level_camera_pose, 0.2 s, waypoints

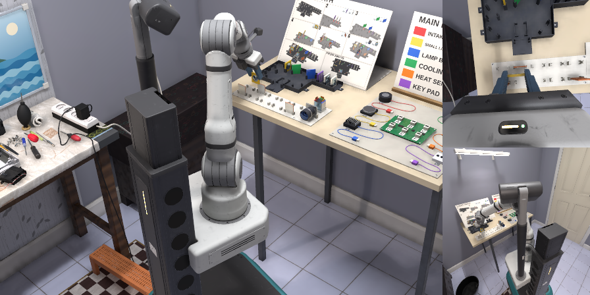R 55 1076 1998, 29 91 31, 73 0 -68, 35. Base. Camera 1968, -4 57 82, 100 7 0
R514769750529591531573500432035 B500500500

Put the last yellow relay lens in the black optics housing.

R518769760529590531573500432029
